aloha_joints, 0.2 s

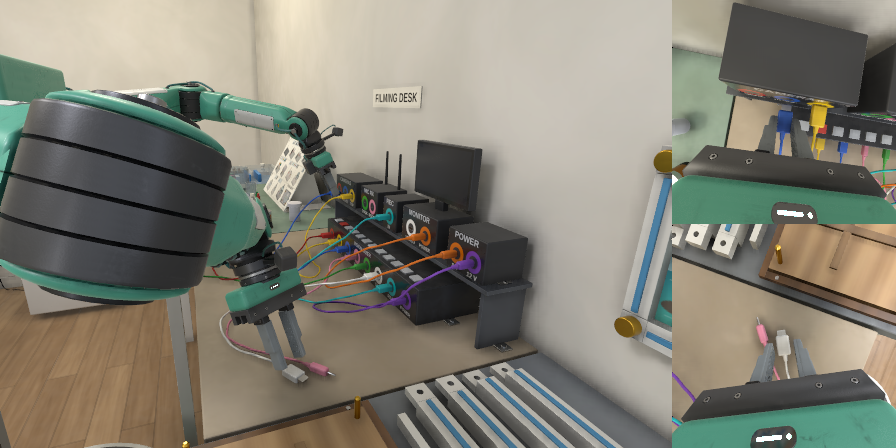R joints 89 54 -113 127 -123 90 -42, 474 -304 36, 22 -37 -90, -86 -51 0, 29. L joints 99 41 -105 86 -102 63 -130, 753 258 156, 42 0 -91, 1 -100 1, 20. Torso joints 621. Camera 360 -805 400, 34 89 -29, 94 -35 1
[1.719, 0.713, -1.833, 1.502, -1.783, 1.108, -2.263, 0.18, 1.554, 0.940, -1.974, 2.220, -2.152, 1.570, -0.726, 0.26, 0.621]

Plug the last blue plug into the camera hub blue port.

[1.717, 0.711, -1.833, 1.492, -1.786, 1.100, -2.278, 0.00, 1.544, 0.937, -1.978, 2.216, -2.162, 1.565, -0.722, 0.26, 0.621]
